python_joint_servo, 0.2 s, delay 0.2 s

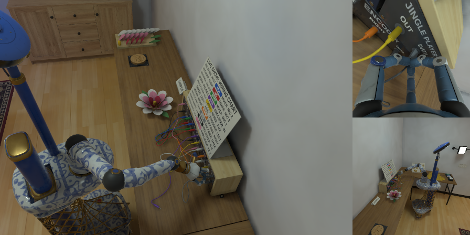R joints 82 73 67 99 50 -34 -46, 614 -383 132, 70 -33 -63, -8 -92 39, 0, tips 0 -11 133, 4 2 131, -9 4 133. Torso joints 591. Base. Camera 27 -902 1430, 38 56 -74, 86 -51 5
arm.servo_j([1.433, 1.279, 1.176, 1.729, 0.864, -0.589, -0.808])
arm.gripper.move(0.000)
arm.move_thumb(0.000, -0.011, 0.133)
arm.move_index(0.004, 0.002, 0.131)
arm.move_middle(-0.009, 0.004, 0.133)
torso.move(0.591)
base.move(0.000, 0.000, 0.000)

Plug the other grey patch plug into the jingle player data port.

arm.servo_j([1.469, 1.259, 1.190, 1.784, 0.860, -0.602, -0.795])
arm.gripper.move(0.043)
arm.move_thumb(0.000, -0.030, 0.133)
arm.move_index(0.025, 0.014, 0.133)
arm.move_middle(-0.026, 0.015, 0.132)
